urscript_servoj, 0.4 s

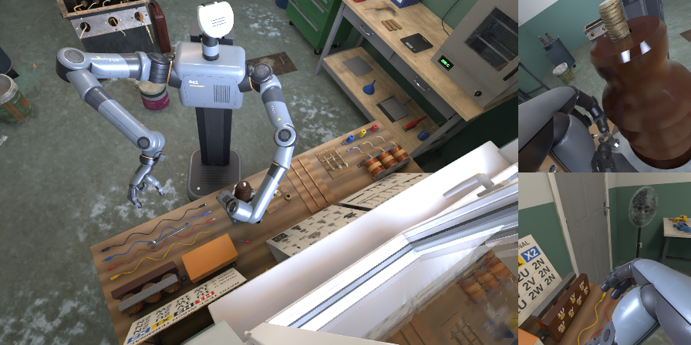R joints 112 82 -113 123 -131 63 -28, 578 -213 324, 55 34 -76, 52 -86 -1, 72, tips 17 2 124, 28 91 125, 6 91 124, -13 40 66. L joints 75 38 -97 56 -47 83 66, 515 94 133, -10 11 -99, 74 68 0, 5, tips 17 -31 107, 25 -59 109, 6 -45 64, -14 -43 56. Torso joints 743. Base. Camera 987 66 1344, -46 13 -88, 4 99 12
servoj([1.9519, 1.4296, -1.9748, 2.1482, -2.2915, 1.0939, -0.4878]) # right
rq_move(64) # right
set_thumb([0.017, 0.002, 0.124]) # right
set_index([0.028, 0.091, 0.125]) # right
set_middle([0.006, 0.091, 0.124]) # right
set_ring([-0.013, 0.040, 0.066]) # right
servoj([1.3008, 0.6642, -1.6948, 0.9770, -0.8124, 1.4518, 1.1444]) # left
rq_move(243) # left
set_thumb([0.017, -0.031, 0.107]) # left
set_index([0.025, -0.059, 0.109]) # left
set_middle([0.006, -0.045, 0.064]) # left
set_ring([-0.014, -0.043, 0.056]) # left
set_torso([0.743])
set_base([0.000, 0.000, 0.0000])

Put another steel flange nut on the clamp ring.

servoj([1.9506, 1.4280, -1.9750, 2.1479, -2.2931, 1.0940, -0.4859]) # right
set_thumb([0.017, 0.003, 0.124]) # right
set_index([0.027, 0.091, 0.125]) # right
servoj([1.3030, 0.6574, -1.7295, 0.9786, -0.8016, 1.4300, 1.1412]) # left
rq_move(255) # left
set_thumb([0.019, -0.037, 0.105]) # left
set_index([0.025, -0.053, 0.105]) # left
set_ring([-0.013, -0.043, 0.057]) # left
set_base([0.000, 0.000, -0.0002])
